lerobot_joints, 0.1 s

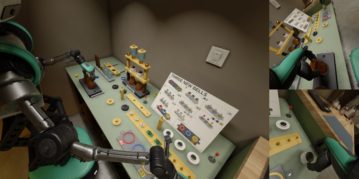R joints 19 50 24 54 23 -58 21, 401 -768 845, 0 0 -100, 50 -86 0, 60, tips 15 10 124, 24 84 125, 6 84 125, -10 40 66, -22 39 59. L joints 9 35 -19 124 53 -77 -22, 382 110 874, -1 -2 -100, -51 86 -1, 34, tips 15 -21 125, 24 -70 126, 6 -71 125, -10 -43 56, -22 -42 51. Torso joints 291. Base. Camera 172 -760 1443, 48 62 -62, 81 -59 4
{"right_j1.pos": 18.6, "right_j2.pos": 50.3, "right_j3.pos": 23.9, "right_j4.pos": 53.5, "right_j5.pos": 23.1, "right_j6.pos": -58.2, "right_j7.pos": 21.2, "right_grip.pos": 62, "right_thumb_x.pos": 15.0, "right_thumb_y.pos": 9.8, "right_thumb_z.pos": 124.4, "right_index_x.pos": 23.8, "right_index_y.pos": 84.5, "right_index_z.pos": 125.4, "right_middle_x.pos": 6.3, "right_middle_y.pos": 84.3, "right_middle_z.pos": 125.4, "right_ring_x.pos": -9.7, "right_ring_y.pos": 40.2, "right_ring_z.pos": 65.8, "right_little_x.pos": -21.6, "right_little_y.pos": 38.8, "right_little_z.pos": 59.4, "left_j1.pos": 8.9, "left_j2.pos": 35.1, "left_j3.pos": -19.3, "left_j4.pos": 124.3, "left_j5.pos": 52.7, "left_j6.pos": -77.0, "left_j7.pos": -21.9, "left_grip.pos": 36, "left_thumb_x.pos": 15.2, "left_thumb_y.pos": -20.9, "left_thumb_z.pos": 124.5, "left_index_x.pos": 24.1, "left_index_y.pos": -69.7, "left_index_z.pos": 125.7, "left_middle_x.pos": 6.5, "left_middle_y.pos": -70.6, "left_middle_z.pos": 125.1, "left_ring_x.pos": -10.0, "left_ring_y.pos": -43.2, "left_ring_z.pos": 55.7, "left_little_x.pos": -21.7, "left_little_y.pos": -41.7, "left_little_z.pos": 50.8, "t1.pos": 290.8, "forward.pos": 0.0, "left.pos": 0.0, "turn_left.pos": 0.0}

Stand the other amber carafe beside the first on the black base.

{"right_j1.pos": 18.6, "right_j2.pos": 50.3, "right_j3.pos": 23.9, "right_j4.pos": 53.6, "right_j5.pos": 23.1, "right_j6.pos": -58.2, "right_j7.pos": 21.2, "right_grip.pos": 62, "right_thumb_x.pos": 15.1, "right_thumb_y.pos": 9.6, "right_thumb_z.pos": 124.4, "right_index_x.pos": 23.8, "right_index_y.pos": 84.1, "right_index_z.pos": 124.6, "right_middle_x.pos": 6.2, "right_middle_y.pos": 84.7, "right_middle_z.pos": 125.3, "right_ring_x.pos": -9.7, "right_ring_y.pos": 40.3, "right_ring_z.pos": 65.6, "right_little_x.pos": -21.5, "right_little_y.pos": 38.8, "right_little_z.pos": 59.4, "left_j1.pos": 8.7, "left_j2.pos": 35.2, "left_j3.pos": -19.3, "left_j4.pos": 124.0, "left_j5.pos": 52.7, "left_j6.pos": -76.6, "left_j7.pos": -22.2, "left_grip.pos": 21, "left_thumb_x.pos": 16.5, "left_thumb_y.pos": -32.9, "left_thumb_z.pos": 122.5, "left_index_x.pos": 22.7, "left_index_y.pos": -64.1, "left_index_z.pos": 124.3, "left_middle_x.pos": 6.3, "left_middle_y.pos": -65.7, "left_middle_z.pos": 124.0, "left_ring_x.pos": -10.1, "left_ring_y.pos": -43.5, "left_ring_z.pos": 55.4, "left_little_x.pos": -21.2, "left_little_y.pos": -41.2, "left_little_z.pos": 51.2, "t1.pos": 290.9, "forward.pos": 0.0, "left.pos": 0.0, "turn_left.pos": 0.0}
